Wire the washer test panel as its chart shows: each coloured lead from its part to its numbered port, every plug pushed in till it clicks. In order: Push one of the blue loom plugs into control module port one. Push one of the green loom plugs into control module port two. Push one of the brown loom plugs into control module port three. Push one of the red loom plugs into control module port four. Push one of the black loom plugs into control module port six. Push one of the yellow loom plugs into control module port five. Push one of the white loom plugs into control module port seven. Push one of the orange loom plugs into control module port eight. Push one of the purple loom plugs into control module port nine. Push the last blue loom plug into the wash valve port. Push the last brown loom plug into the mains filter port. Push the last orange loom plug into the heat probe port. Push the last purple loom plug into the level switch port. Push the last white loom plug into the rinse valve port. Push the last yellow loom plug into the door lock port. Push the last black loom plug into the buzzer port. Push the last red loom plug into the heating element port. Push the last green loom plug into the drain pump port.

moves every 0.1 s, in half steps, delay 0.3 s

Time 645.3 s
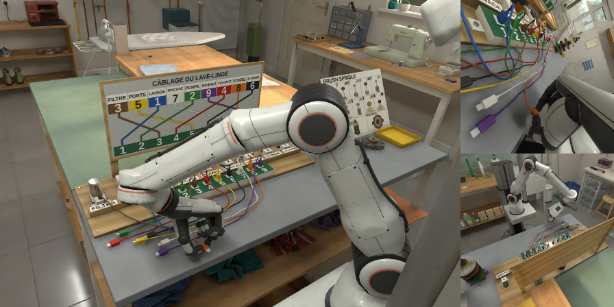C531 R496675417534591474562499578002t524549654i526581657m509564589r486561580l469559573e543559388

R523502514504438501500
R524502512504438501500
R526502514504438501500
R524504515504440501500
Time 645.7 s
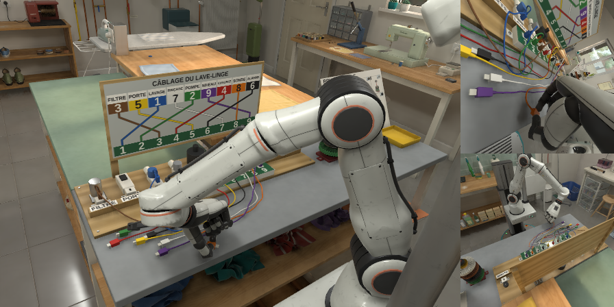C531 R501676422543590498513497599002t524549654i526581657m509564589r486561580l469559573e554553383

R523504514503440503500
R521504512503442503500
R519510510503458503500
R511518506503476500500
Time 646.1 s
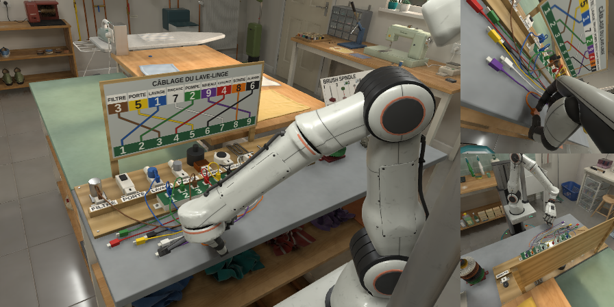C531 R506677426539590519466495594002t524549654i526581657m509564589r486561580l469559573e570548380

R501518501511490489500
R499514499521500473500
R496512496528504463500
R494512494529506459500
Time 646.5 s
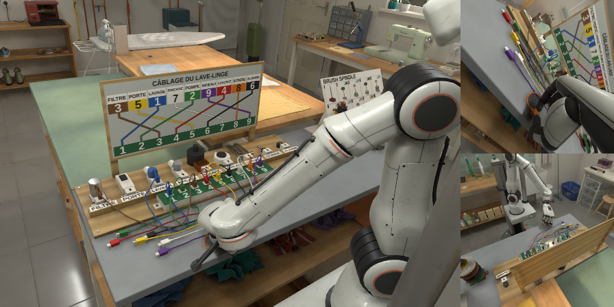C531 R509680429533589531442493581002t524549654i526581657m509564589r486561580l469559573e581546380

R496512496531504457500
R496514496532504456500
R499516496532504456500
R500516497531506457500
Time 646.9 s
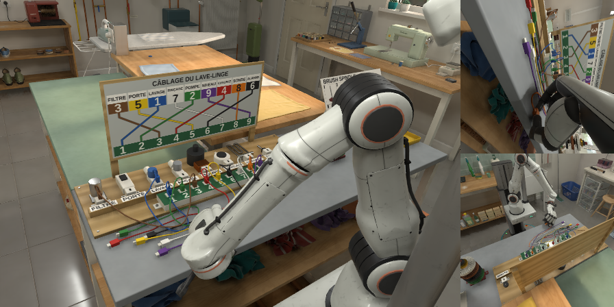C531 R508680429552573545442493581002t522550654i526582656m509564589r486561580l469559573e561550378

R500516497529506456500
R501516499526504459500
R503514500517502474500
hold
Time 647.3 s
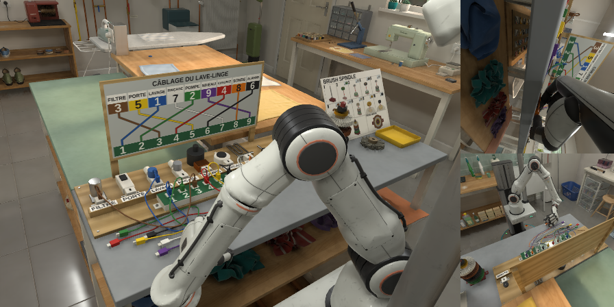C531 R508679429574536557442492581002t522550654i526582656m509564589r486561580l469559573e537563373

hold
R507482501490500510500t504509497i502490496m500500501
R510454504479498524500t505516493i503483492m500500502r500499501l501500501
R516442521476498533500t505524487i505476486
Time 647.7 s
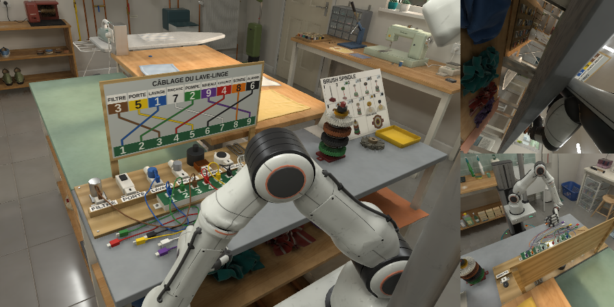C531 R508679428579518559441492581002t521550654i526582656m509564589r486561580l469559573e526573370

R523446539476498533500t505525487m501500500r499500500
R533456558478498531500m500500499r499501499l500500499
R545464580479498530500
R554468600481500529500m500500499r500501499
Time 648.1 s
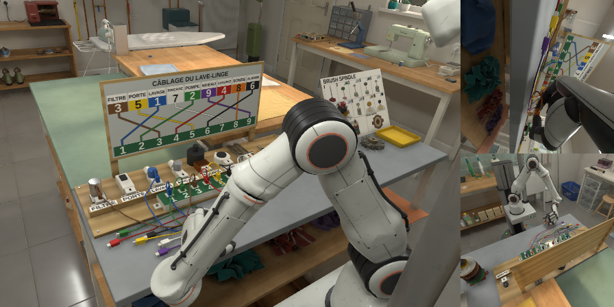C531 R510672431572540556442493581001t523550654i526581657m509564591r486560581l469559573e541561373

R557470602481500529500
R557470602482498527500
R552470595485498527500
R549472590486498526500
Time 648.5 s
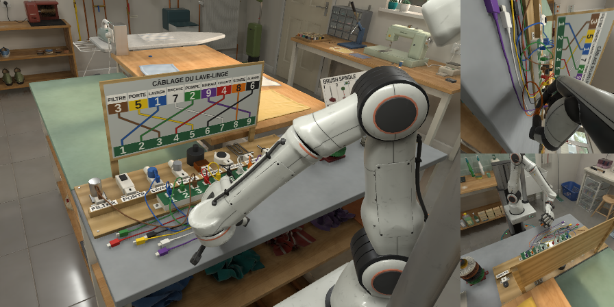C531 R519666449561564547443494582001t523550654i526581657m509564590r486561580l469559572e568548382

R549472590486498526500
R548474586488498524500
R545474583489498523500
R541478576489498520500
